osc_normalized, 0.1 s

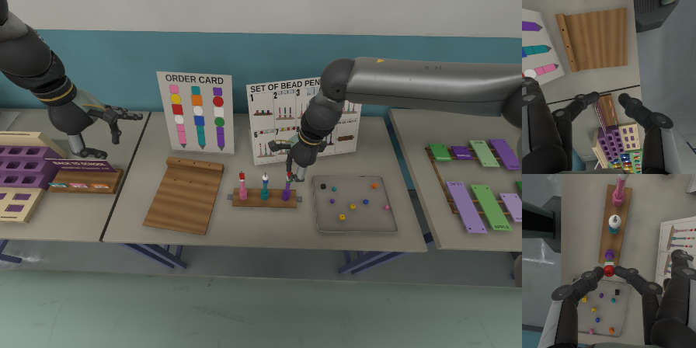R 483 -73 181, -6 19 -98, 97 23 -1, 13, tips 0 -16 145, 23 91 138, 0 15 146, -23 90 138. L 446 377 334, 0 -1 -100, -95 30 0, 27, tips 0 23 144, 23 -100 131, 0 -22 146, -23 -102 129. Base. Head 2 59. Camera 124 4 761, 52 2 -86, 4 -100 0

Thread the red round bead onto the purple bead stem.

[0.000, 0.000, 0.000, 0.000, 0.000, 0.000, 1.00, 0.000, 0.000, 0.000, 0.000, 0.000, 0.000, 0.000, 0.008, 0.002, 0.000, 0.000, 0.000, 0.000, 0.000, 0.000, 0.000, 0.000, 0.000, 0.57, 0.000, 0.000, 0.000, 0.000, 0.000, 0.000, 0.000, 0.000, 0.000, 0.000, 0.000, 0.000, 0.000, 0.000, 0.000, 0.000, 0.000]
